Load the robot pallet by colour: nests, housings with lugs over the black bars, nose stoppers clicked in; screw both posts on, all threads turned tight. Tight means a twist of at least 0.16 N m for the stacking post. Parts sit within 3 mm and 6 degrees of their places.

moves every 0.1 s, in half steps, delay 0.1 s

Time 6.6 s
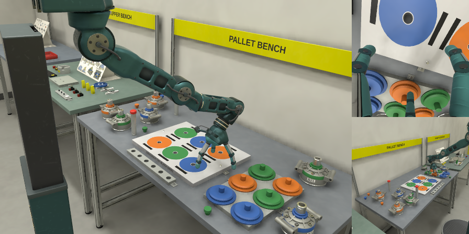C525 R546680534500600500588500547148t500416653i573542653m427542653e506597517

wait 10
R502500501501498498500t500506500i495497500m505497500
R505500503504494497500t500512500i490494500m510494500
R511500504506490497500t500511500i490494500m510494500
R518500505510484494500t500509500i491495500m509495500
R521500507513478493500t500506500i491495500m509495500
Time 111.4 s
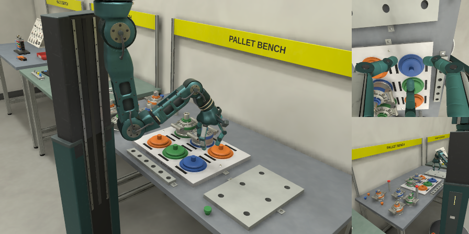C525 R535657531501600499400501493060t500461653i533519652m467519652e462629510

B448499520
B442499523
B437499523
R497498501 B434499524
R496498503 B432498525
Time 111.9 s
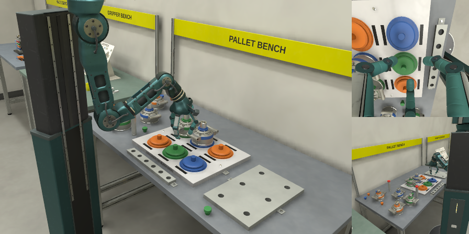C525 R507656554501600499401501486060t500461653i533519652m467519652e438629527

R497500501500498500500 B431498525
B433498523
B436498522
B440498520
B446499517
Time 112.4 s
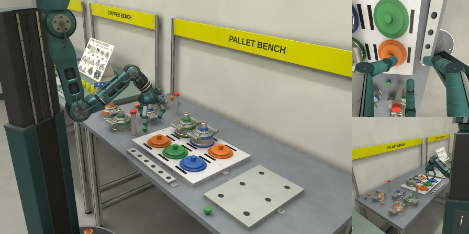C525 R472656580501600499403501476060t500461653i533519652m467519652e406629547

B453499514
B461499513
B470499510
B480499505
B490499502
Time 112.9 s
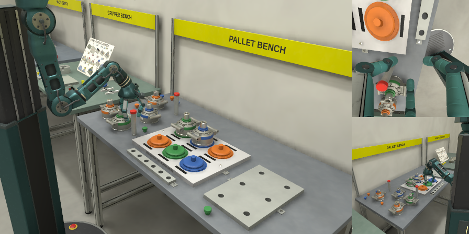C525 R449656594502600499404501471060t500461653i533519652m467519652e383629558

hold
hold
hold
hold
hold
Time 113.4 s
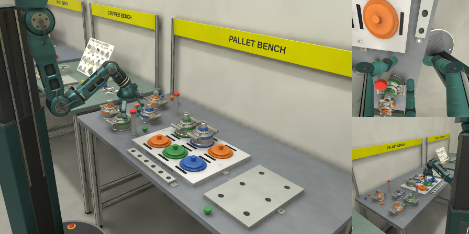C525 R450657594501600499404501471060t500461653i533519652m467519652e382629559

R495498509500502500500 B500500500
R495496518500504500500
R490492531500508500500
R485488547500512500500
R476484567500516500500
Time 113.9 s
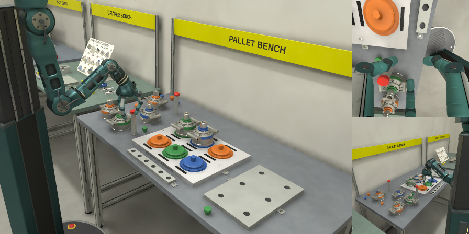C525 R448655599501600499403501476060t500461653i533519652m467519652e383629560

R470480582502520501500
R467478592502522501500
R468476594502522501500
R468478594502524501500
R468480590502524501500
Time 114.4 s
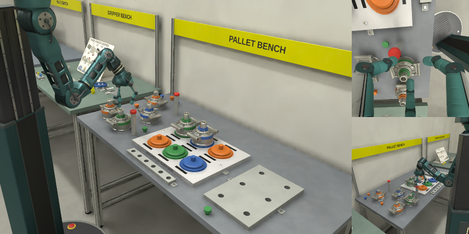C525 R439650622501600500400501495060t500461653i533519652m467519652e388626573

R469482584499520502500
R472486574499518502500
R478492559502514501500
R484496544502510501500
R491502529502508501500
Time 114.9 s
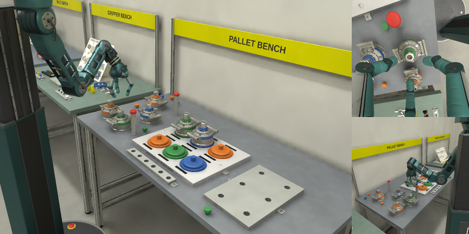C525 R432646643500600500401500513060t500461653i533519652m467519652e391619592

R496506516
hold
R499500502500500500500
hold
hold
